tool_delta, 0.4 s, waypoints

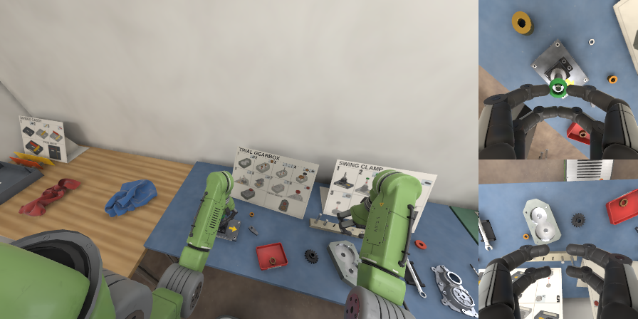R 407 605 281, 0 100 0, -97 0 24, 22, tips 18 -19 131, 18 19 130, -18 19 130, -18 -19 131. L -68 710 384, 0 100 0, 83 0 56, 21, tips 19 18 131, 18 -19 130, -18 -6 131, -18 6 131. Base. Camera 834, 0 67 74, 100 0 0

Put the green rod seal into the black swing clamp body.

R500501500500500500500t500500500i500500500m500500500r500500500 L500500530500500500485t500496498i500505498m500505497r500494497 B500500500
